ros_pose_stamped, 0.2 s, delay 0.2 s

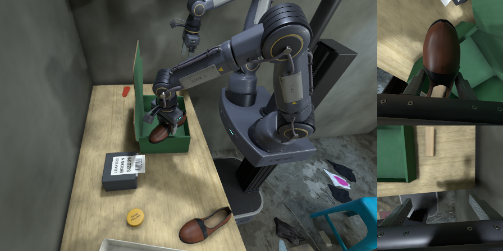R 332 -301 1083, 10 0 -100, 0 -100 0, 110. L 472 63 982, -8 -17 -98, 62 -78 8, 56. Base. Camera 562 570 1515, -23 -67 -71, -97 21 11
right_pose: {position: {x: 0.3325, y: -0.3009, z: 1.0830}, orientation: {x: 0.999, y: 0.000, z: 0.048, w: 0.000}}
right_gripper: {position: 0.1100}
left_pose: {position: {x: 0.4719, y: 0.0634, z: 0.9822}, orientation: {x: 0.942, y: 0.323, z: -0.064, w: 0.066}}
left_gripper: {position: 0.0555}
base: {forward: 0.0000, left: 0.0000, turn_left: 0.000}

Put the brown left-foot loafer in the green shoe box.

right_pose: {position: {x: 0.3325, y: -0.3011, z: 1.0830}, orientation: {x: 0.999, y: 0.000, z: 0.048, w: 0.000}}
left_pose: {position: {x: 0.4839, y: -0.0007, z: 0.9790}, orientation: {x: 0.883, y: 0.458, z: -0.048, w: 0.091}}
left_gripper: {position: 0.0470}
